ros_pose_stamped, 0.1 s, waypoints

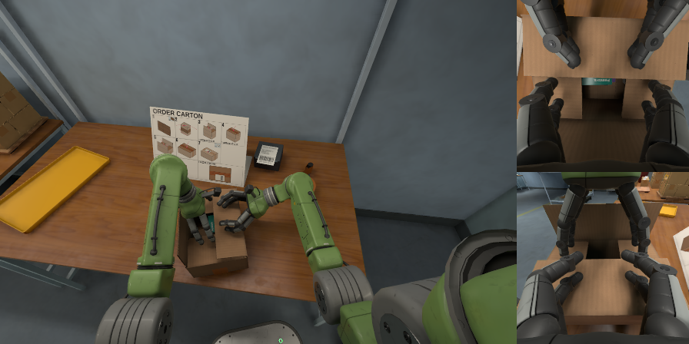R 476 30 154, -1 93 -37, 100 1 0, 54, tips 18 -36 146, 18 34 146, -18 44 147, -18 -41 147. L 477 92 149, 0 -16 -99, -100 -1 0, 126, tips 18 74 146, 18 -74 146, -18 -72 148, -18 73 147. Base. Camera 108 -15 797, 63 -11 -77, -18 -98 0
right_pose: {position: {x: 0.4762, y: 0.0296, z: 0.1542}, orientation: {x: -0.581, y: -0.591, z: -0.394, w: 0.397}}
right_gripper: {position: 0.0542}
right_thumb: {thumb_x: 0.0180, thumb_y: -0.0357, thumb_z: 0.1463}
right_index: {index_x: 0.0184, index_y: 0.0344, index_z: 0.1463}
right_middle: {middle_x: -0.0184, middle_y: 0.0435, middle_z: 0.1473}
right_ring: {ring_x: -0.0184, ring_y: -0.0406, ring_z: 0.1469}
left_pose: {position: {x: 0.4766, y: 0.0924, z: 0.1486}, orientation: {x: 0.709, y: -0.700, z: 0.059, w: 0.057}}
left_gripper: {position: 0.1261}
left_thumb: {thumb_x: 0.0182, thumb_y: 0.0741, thumb_z: 0.1464}
left_index: {index_x: 0.0184, index_y: -0.0736, index_z: 0.1464}
left_middle: {middle_x: -0.0184, middle_y: -0.0717, middle_z: 0.1477}
left_ring: {ring_x: -0.0184, ring_y: 0.0726, ring_z: 0.1472}
base: {forward: 0.0000, left: 0.0000, turn_left: 0.000}

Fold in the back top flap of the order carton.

right_pose: {position: {x: 0.4747, y: 0.0333, z: 0.1374}, orientation: {x: -0.582, y: -0.591, z: -0.392, w: 0.398}}
right_gripper: {position: 0.0551}
right_thumb: {thumb_x: 0.0181, thumb_y: -0.0360, thumb_z: 0.1463}
right_index: {index_x: 0.0184, index_y: 0.0353, index_z: 0.1463}
right_middle: {middle_x: -0.0184, middle_y: 0.0463, middle_z: 0.1474}
right_ring: {ring_x: -0.0184, ring_y: -0.0487, ring_z: 0.1473}
left_pose: {position: {x: 0.4763, y: 0.1110, z: 0.2239}, orientation: {x: 0.705, y: -0.693, z: 0.109, w: 0.107}}
left_thumb: {thumb_x: 0.0184, thumb_y: 0.0742, thumb_z: 0.1463}
left_index: {index_x: 0.0184, index_y: -0.0740, index_z: 0.1462}
left_middle: {middle_x: -0.0184, middle_y: -0.0733, middle_z: 0.1467}
left_ring: {ring_x: -0.0184, ring_y: 0.0736, ring_z: 0.1463}
base: {forward: -0.0001, left: -0.0005, turn_left: 0.001}
